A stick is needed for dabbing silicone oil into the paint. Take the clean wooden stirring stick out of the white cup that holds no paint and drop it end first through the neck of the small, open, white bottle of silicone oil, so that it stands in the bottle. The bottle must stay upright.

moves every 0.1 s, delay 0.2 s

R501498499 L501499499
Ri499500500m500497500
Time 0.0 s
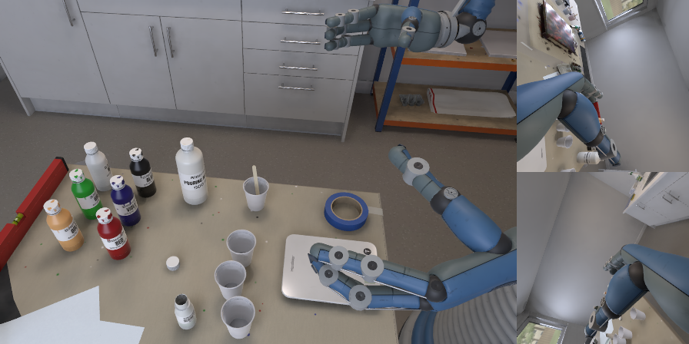C544 R562596466435489425424512564154t526483696i537667699m507668700r478668694e661510526 L536597336425490565564468569154t526517696i537333699m507332700r478331694e604495314

Ri496500500m500469498r500484502
Ri493500499m501431477r500434490
Ri492500499m503417440r502408454
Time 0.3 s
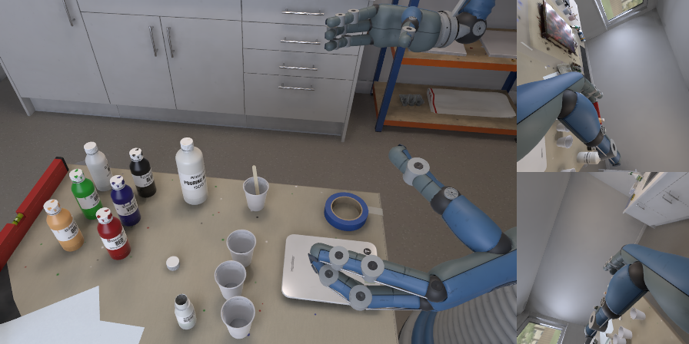C544 R562596466435489425424512564154t526483696i537667698m507667700r478668694e661510526 L536597336425490565564468569154t526517696i537333699m507332700r478331694e604495314

Ri494501499m503443434r504425417 L501498498
Rm502478456r504469430
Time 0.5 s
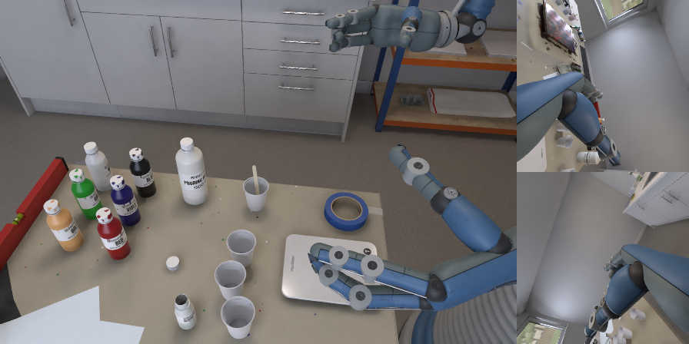C544 R562596466435489425424512564138t526483696i533666698m507627693r478638695e661510526 L536597336425490565564468569154t526517696i537333699m507332700r478331694e604495314

R501498498i499500500m501495484r501495465
Rm501499490r500500491
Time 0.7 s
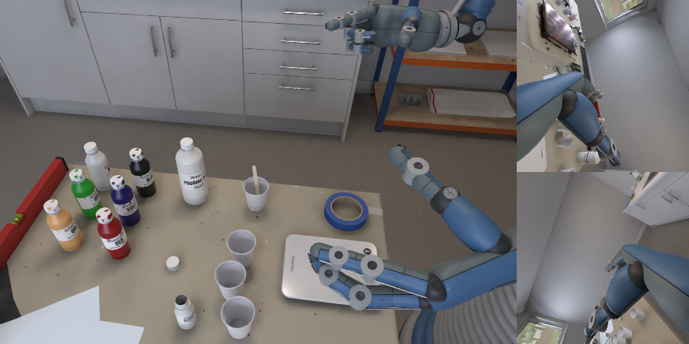C544 R562596466435490425424512564113t526483696i528667697m510575642r480569642e662510526 L536597336425490565564468569154t526517696i537333699m507332700r478331694e604495314

Rt500501500i500499500
R499501498t500509502i500491503r500500499
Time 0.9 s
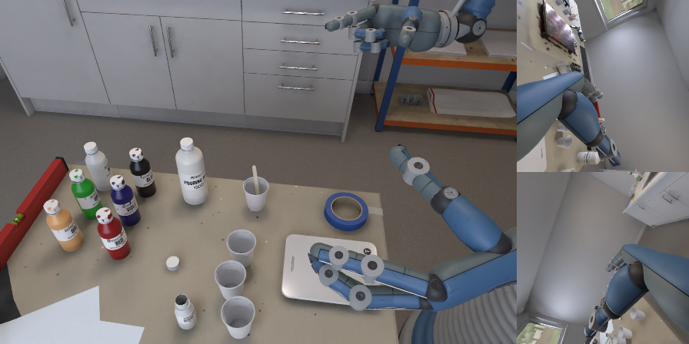C544 R562596466435490425424512564111t527482696i527668697m510571626r482565609e661510526 L536597336425490565564468569154t526517696i537333699m507332700r478331694e604495314

R496505496500501499500t500515502i500487502
R490512494501501497500t500513501i500483501
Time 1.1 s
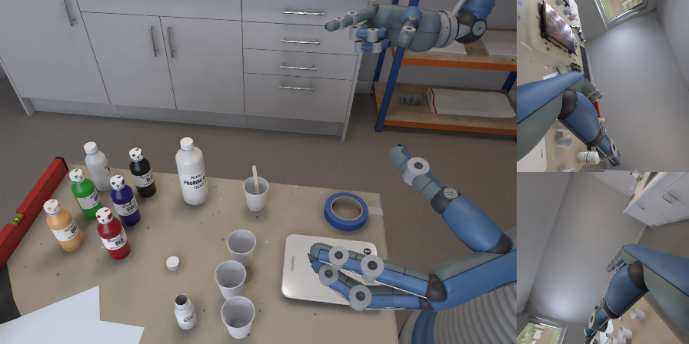C544 R562596465435490425424512564110t527482696i527667698m511570621r481564607e661510526 L536597336425490565564468569154t526517696i537333699m507332700r478331694e604495314

R484520491501502495500i500489499
R478528488501503492500i499489500
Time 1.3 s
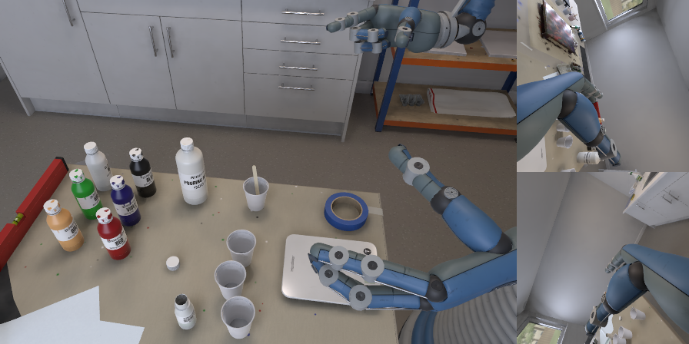C544 R561597465435490425424512564098t526490698i527658700m511570620r481564607e661511526 L536597336425490565564468569154t526517696i537333699m507332700r478331694e604495314

R474534485501504491500i499486500
R471538483501504490500t500504498i500486500
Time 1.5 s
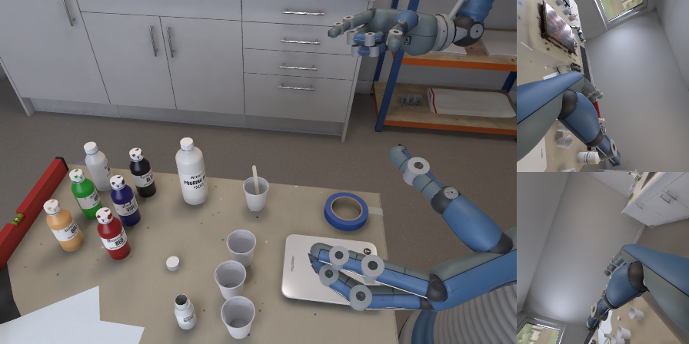C544 R559600464434491425425513565085t526498700i527648699m511570620r481564607e658512525 L536597336425490565564468570154t526517696i537333699m507332700r478331694e604495314

R470540483502505489500t500511500i500488500
R469540483502505488500t500512500i500487500e456510472
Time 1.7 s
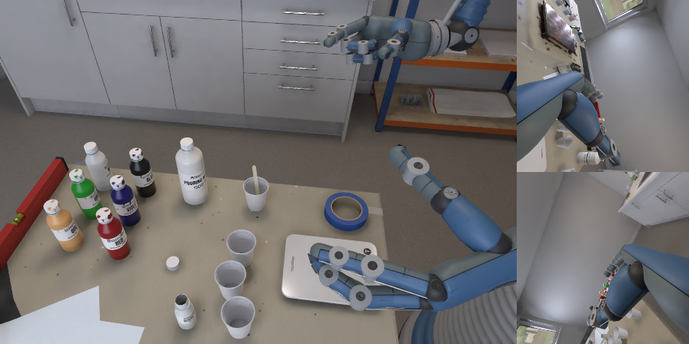C544 R555605463433494426427516566081t527499698i526640700m511570620r481564607e653514524 L536597336425490565564468570154t526517696i537333699m507332700r478331694e604495314

R469540483502505487500t500512500i500488500e457508468
R469540482502505487500t500511500i501488500
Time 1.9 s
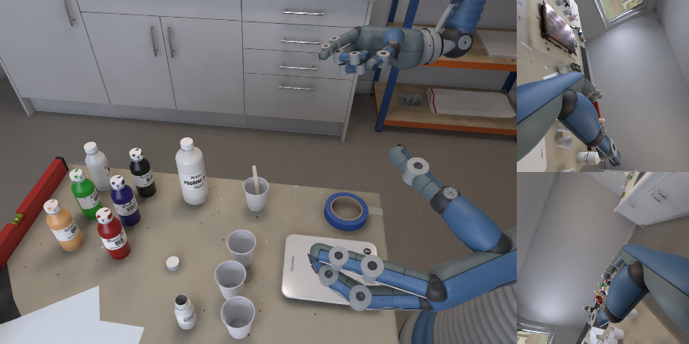C544 R550611460431497428429520567071t527504698i526631700m511570620r481564607e647517521 L536597336425490565564468570154t526517696i537333699m507332700r478331694e605495314

R469540481503505486500t500511500i501488500
R469539481503506486500t500511500i501489500
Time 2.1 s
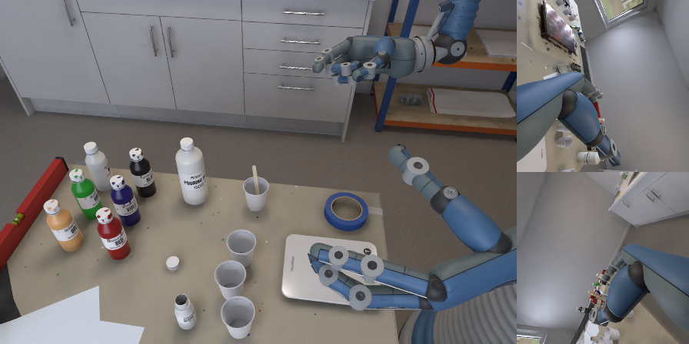C544 R545618458429502430432523569059t527512698i526622700m511570620r481564607e641519517 L536597336425490565564468570154t526517696i537333699m507332700r478331694e605495314

R468539482503506486500t500511500i501489500
R468539481503507485500t500511500i500496500
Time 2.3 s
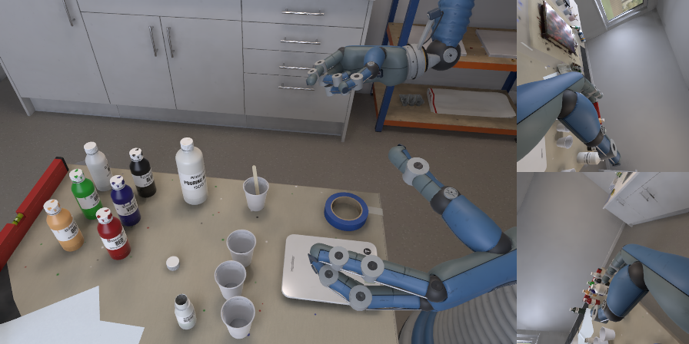C544 R540625455428507431435527571048t527519698i527615700m511570620r481564607e635520513 L536597336425490565564468570154t526517696i537333699m507332700r478331694e605495314

R468538482503507484500t500512500i500496500
R468538481503507483500t500514500e465498448
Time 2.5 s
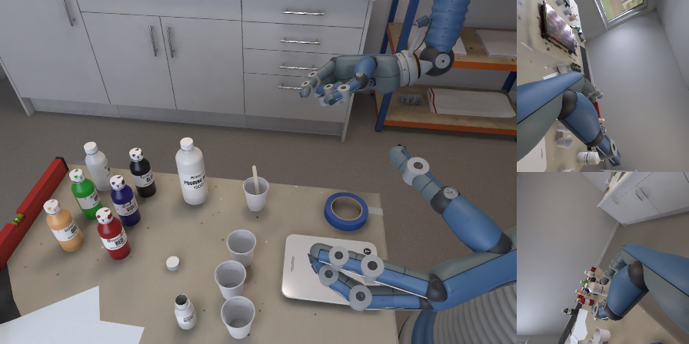C544 R535631453426513433439531573037t527526698i528608700m511570620r481564607e629521508 L536597336425490565564468570154t526517696i537333699m507332700r478331694e605495314

R468538481503507482500t500503500i500499500
R468538480503507482500t500506499i501492499m500500498r500500498
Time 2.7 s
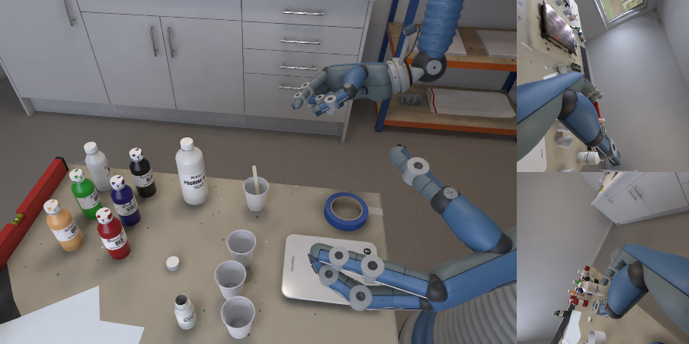C544 R529638451425519436444534575029t527533698i528606700m511570620r481564607e624522502 L536597336425490565564468570154t526517696i537333699m507332700r478331694e605495314

R468536480503508481500t500504500i500499500m499500500r501500500
R470533481503509480500r500500501
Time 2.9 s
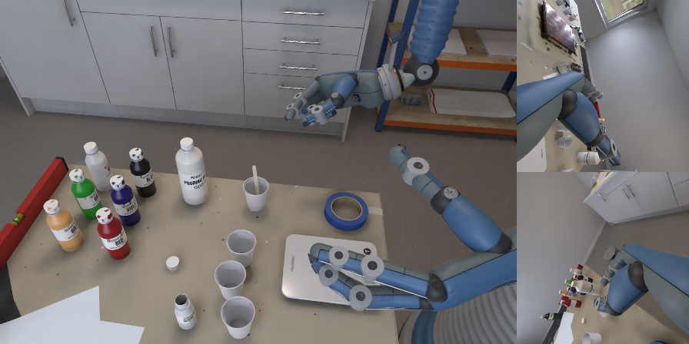C544 R524645448425526439449538577022t527540698i528605700m511570620r481564607e620522495 L536597336425490565564468570154t526517696i537333699m507332700r478331694e605494314

R471530481504509479500t500503500m500500501r500500501
R475526482504508480500t500505499i501495499m500500499r500500498
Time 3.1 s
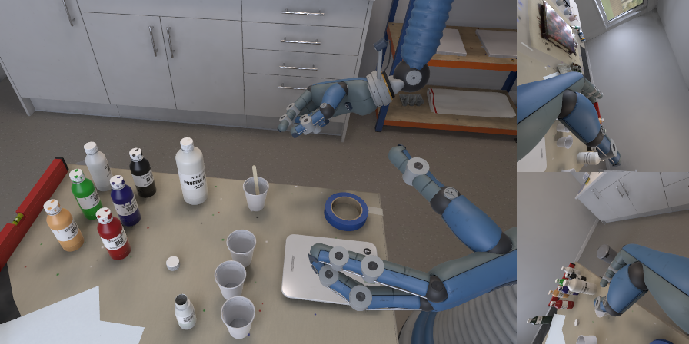C544 R519651445426533442456542579017t527542698i529601699m511570618r482564606e615522487 L536597336425490565564468570154t526517696i537333699m507332700r478331694e605495314

R478521484504508482500t500502500i500501500m500499500r500500499 L502499499
R483516486503506486500r500500501
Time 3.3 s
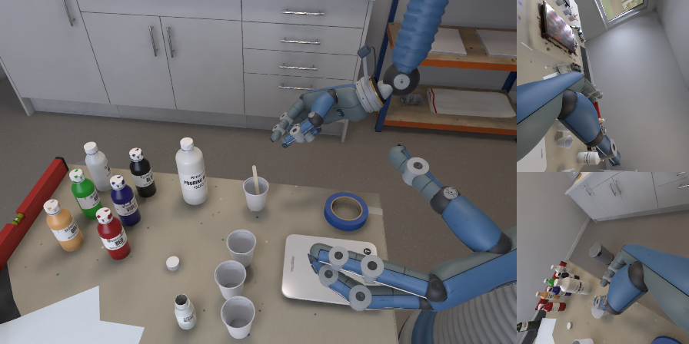C544 R514657443427541445464545582017t527544698i528603700m511570620r482564607e612521478 L536597336425490565564468570154t526517696i537333699m507332700r478331694e605495314

R486512489m500500501r500500501
R491508492
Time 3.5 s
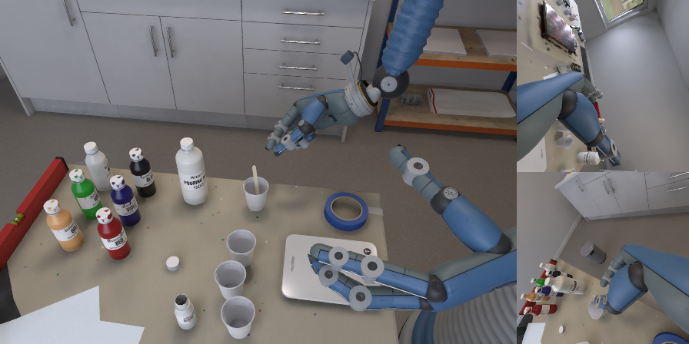C544 R511662440430549448472547584012t527547697i529600699m511570619r482564605e609519468 L536597336425490565564468570154t526517696i537333699m507332700r478331694e605494314

hold
hold
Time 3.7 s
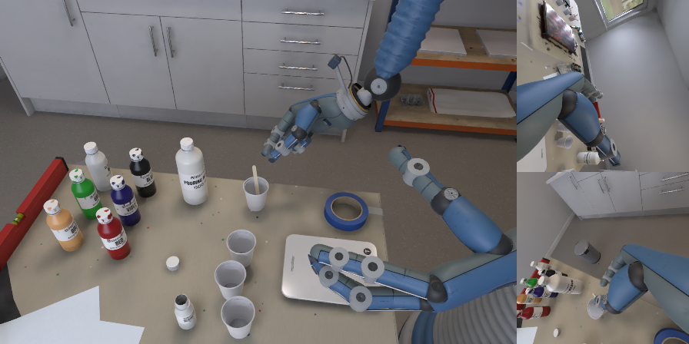C544 R508665438432554451477548585014t527546698i529603700m511570620r482564606e608518460 L536597336425490565564468570154t526517696i537333699m507332700r478331694e605495314

hold
hold
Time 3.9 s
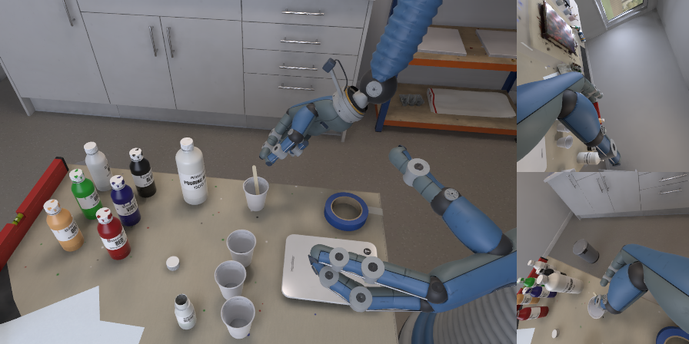C544 R507666437432555451478548585015t527546698i529603700m511570620r482564606e607519457 L536597336425490565564468569154t526517696i537333699m507332700r478331694e604495314

hold
hold
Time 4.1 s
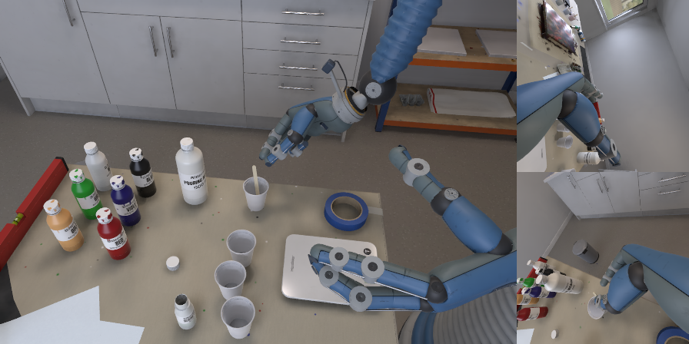C544 R507666438432555452478548585015t527546698i529603700m511570620r482564606e607519456 L536597336425490565564468569154t526517696i537333699m507332700r478331694e604495314

R501498500
R502497501
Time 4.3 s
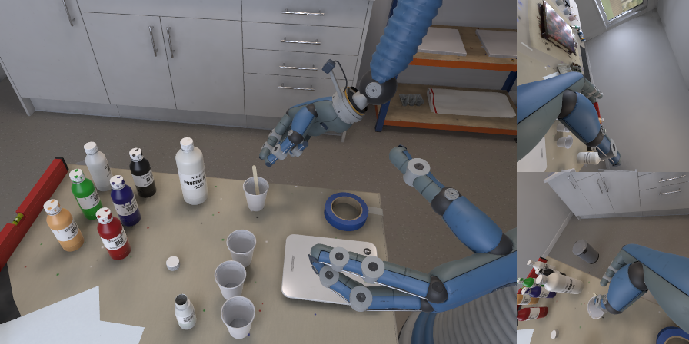C544 R507666438432555452478547585015t527546698i529603700m511570620r482564606e607519456 L536597336425490565564468569154t526517696i537333699m507332700r478331694e604495314

hold
hold
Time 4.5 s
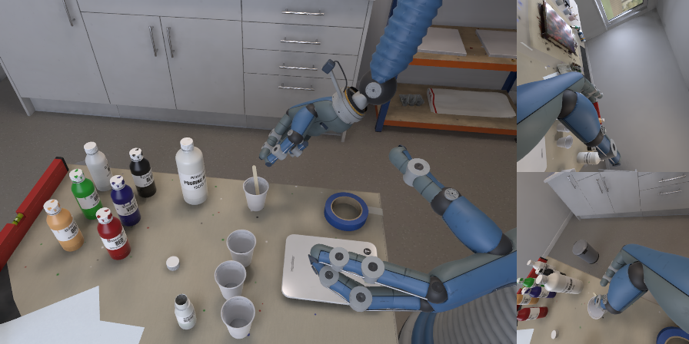C544 R507666438432555452478547585015t527546698i529603700m511570620r482564606e606519456 L536597336425490565564468569154t526517696i537333699m507332700r478331694e604495314

R501498500
hold
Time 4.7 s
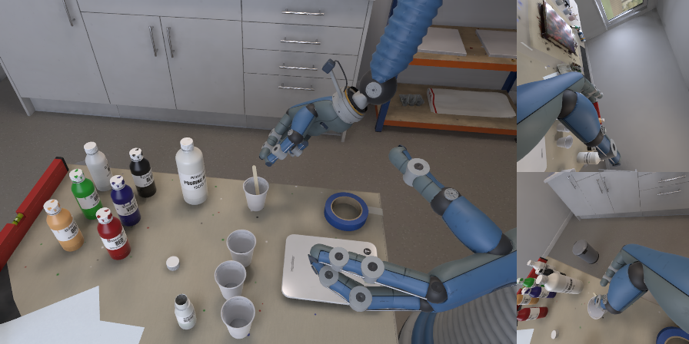C544 R507666438432555452478547585015t527546698i529603700m511570620r482564606e607519456 L536597336425490565564468569154t526517696i537333699m507332700r478331694e604495314

hold
hold
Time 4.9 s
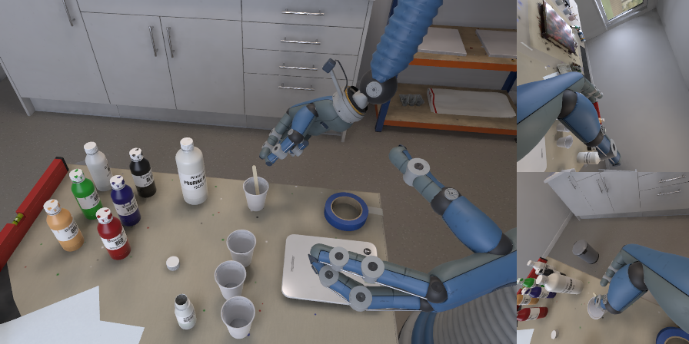C544 R507666438432555452478547585015t527546698i529603700m511570620r482564606e607519456 L536597336425490565564468569154t526517696i537333699m507332700r478331694e604495314

R499499498
R496501495500501499500
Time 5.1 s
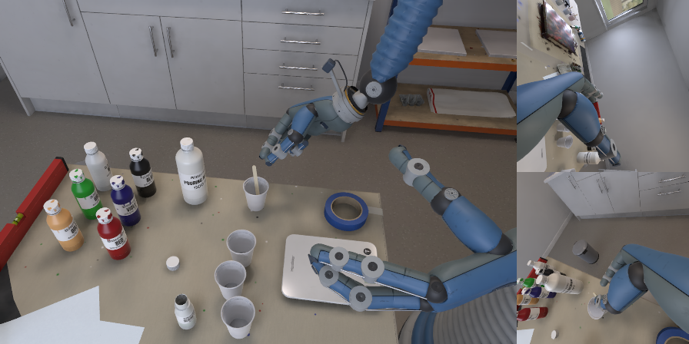C544 R507666438432555452478547585015t527546698i529603700m511570620r482564606e607519456 L536597336425490565564468569154t526517696i537333699m507332700r478331694e604495314

R491504492501502499500
R487507489501503498500
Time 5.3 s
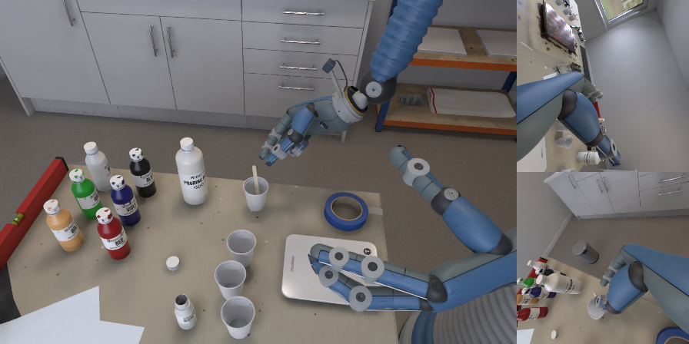C544 R507666438432555452478547585015t527546698i529603700m511570620r482564606e607519456 L536597336425490565564468569154t526517696i537333699m507332700r478331694e604495314

R485509488501503498500
R485510488
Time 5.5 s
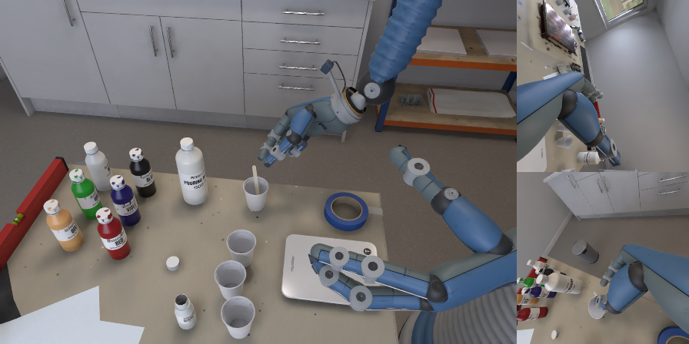C544 R506666437432556452479548585015t527546698i529603700m511570620r482564606e606519454 L536597336425490565564468569154t526517696i537333699m507332700r478331694e604495314

R488509490
R491507492501501500500
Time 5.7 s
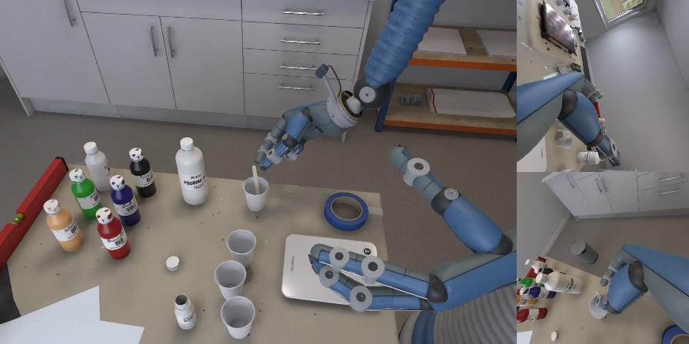C544 R503668435432557453481547586015t527546698i529603700m511570620r482564606e605521449 L536597336425490565564468569154t526517696i537333699m507332700r478331694e604495314

hold
R498501498
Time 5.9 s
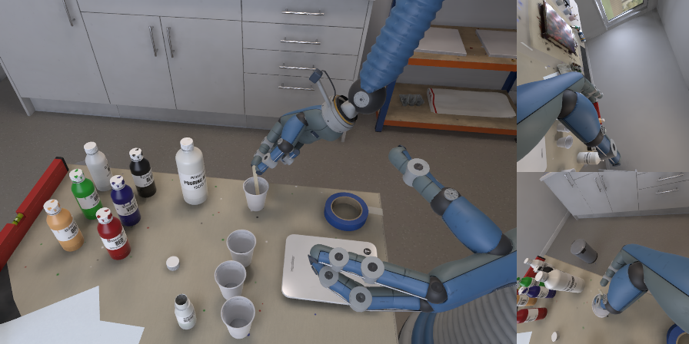C544 R501670433432557454482547586015t527546698i529603700m511570620r482564606e604523446 L536597336425490565564468569154t526517696i537333699m507332700r478331694e604495314

hold
Rt500505500i500497500
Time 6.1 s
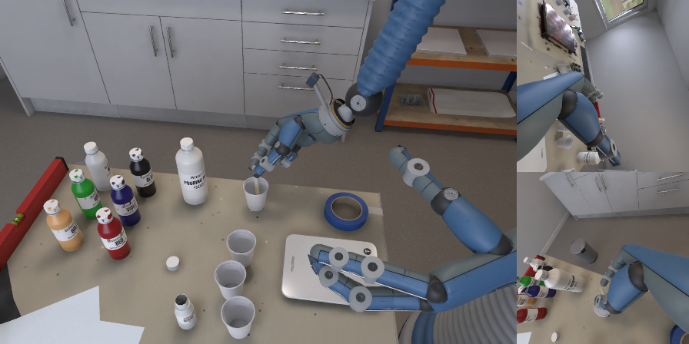C544 R500671432432558454482547586015t527546698i529603700m511570620r482564606e603524443 L536597336425490565564468569154t526517696i537333699m507332700r478331694e605495314

Ri500496500
Rt500505500i500496500
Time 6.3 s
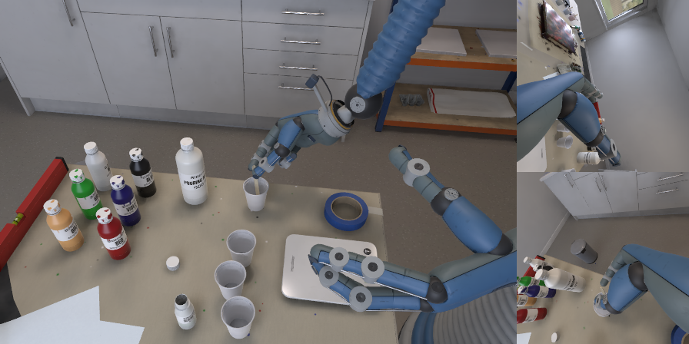C544 R499671432432558455482547587015t527546698i529603700m511570620r482564606e603525443 L536597336425490565564468569154t526517696i537333699m507332700r478331694e605495314

Rt499504500i500496500
Rt499504500i500496500
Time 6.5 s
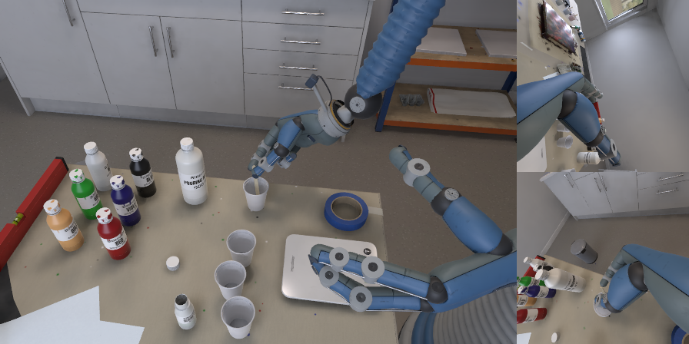C544 R499671432432558455482547587010t527550698i529601700m511570620r482564606e603525443 L536597336425490565564468569154t526517696i537333699m507332700r478331694e604495314

Rt500504500i501496500
Rt500504500i500496500
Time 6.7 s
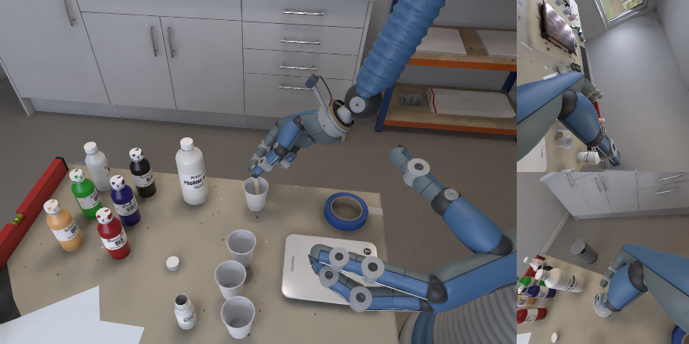C544 R499671432432558455482547587006t527552698i529599700m511570620r482564606e603525443 L536597336425490565564468569154t526517696i537333699m507332700r478331694e604495314

Rt500504500i500496500
Rt500504500i500496500
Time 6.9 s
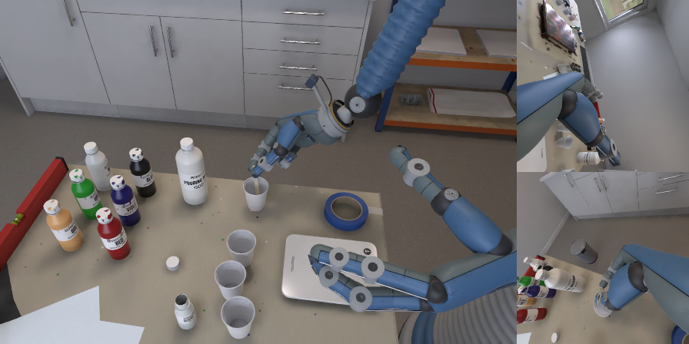C544 R499671432432558455482547587003t526555698i529596700m511570620r482564606e603525443 L536597336425490565564468569154t526517696i537333699m507332700r478331694e604495314

Rt500504500i501496500
Rt500504500i501496500
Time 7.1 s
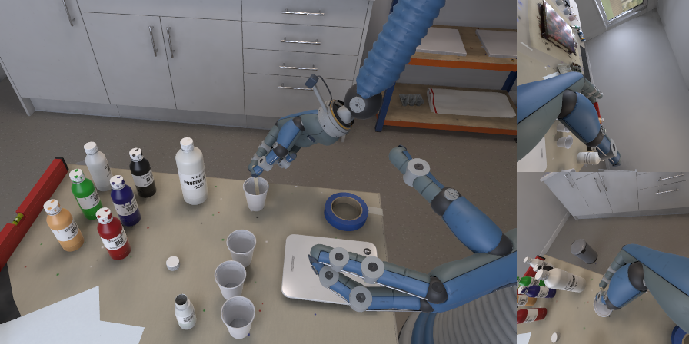C544 R499671432432558455482547587000t526557698i529594700m511570620r482564606e603525443 L536597336425490565564468569154t526517696i537333699m507332700r478331694e604495314

Rt500504500i501496500
Rt500505500i500496500
